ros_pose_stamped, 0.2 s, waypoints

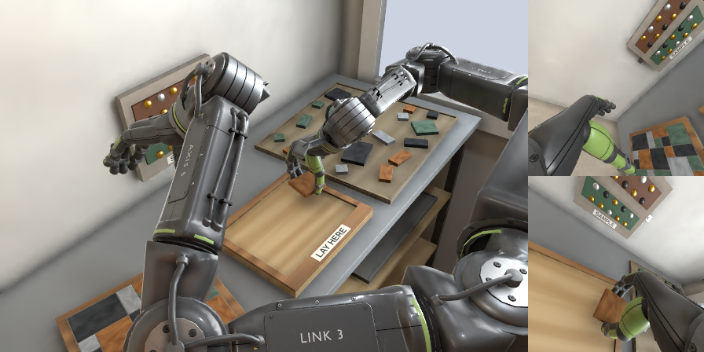R 459 -74 71, 0 0 -100, 96 -30 0, 54, tips 15 11 125, 23 79 125, 6 80 126, -10 42 56, -22 42 51. L 513 259 274, 14 29 -95, -99 0 -15, 96, tips 15 12 123, 21 -106 124, 4 -106 125, -13 -107 122, -28 -104 102. Base. Camera 45 570 701, 50 -60 -63, -80 -60 -5
right_pose: {position: {x: 0.4591, y: -0.0735, z: 0.0713}, orientation: {x: 0.805, y: 0.594, z: 0.001, w: 0.001}}
right_gripper: {position: 0.0538}
right_thumb: {thumb_x: 0.0152, thumb_y: 0.0106, thumb_z: 0.1245}
right_index: {index_x: 0.0235, index_y: 0.0792, index_z: 0.1253}
right_middle: {middle_x: 0.0060, middle_y: 0.0796, middle_z: 0.1255}
right_ring: {ring_x: -0.0097, ring_y: 0.0421, ring_z: 0.0560}
right_little: {little_x: -0.0219, little_y: 0.0415, little_z: 0.0513}
left_pose: {position: {x: 0.5131, y: 0.2595, z: 0.2741}, orientation: {x: -0.706, y: 0.689, z: 0.053, w: 0.156}}
left_gripper: {position: 0.0960}
left_thumb: {thumb_x: 0.0151, thumb_y: 0.0120, thumb_z: 0.1231}
left_index: {index_x: 0.0211, index_y: -0.1056, index_z: 0.1242}
left_middle: {middle_x: 0.0040, middle_y: -0.1062, middle_z: 0.1253}
left_ring: {ring_x: -0.0125, ring_y: -0.1069, ring_z: 0.1215}
left_little: {little_x: -0.0281, little_y: -0.1044, little_z: 0.1022}
base: {forward: 0.0000, left: 0.0000, turn_left: 0.000}

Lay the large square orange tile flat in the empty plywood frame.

right_pose: {position: {x: 0.4560, y: -0.0179, z: 0.0722}, orientation: {x: 0.778, y: 0.628, z: 0.003, w: -0.002}}
right_gripper: {position: 0.0392}
right_thumb: {thumb_x: 0.0160, thumb_y: 0.0250, thumb_z: 0.1234}
right_index: {index_x: 0.0226, index_y: 0.0716, index_z: 0.1252}
right_middle: {middle_x: 0.0059, middle_y: 0.0732, middle_z: 0.1244}
right_ring: {ring_x: -0.0098, ring_y: 0.0423, ring_z: 0.0557}
right_little: {little_x: -0.0213, little_y: 0.0408, little_z: 0.0520}
left_pose: {position: {x: 0.5130, y: 0.2600, z: 0.2738}, orientation: {x: -0.706, y: 0.689, z: 0.053, w: 0.157}}
base: {forward: 0.0001, left: 0.0002, turn_left: 0.000}
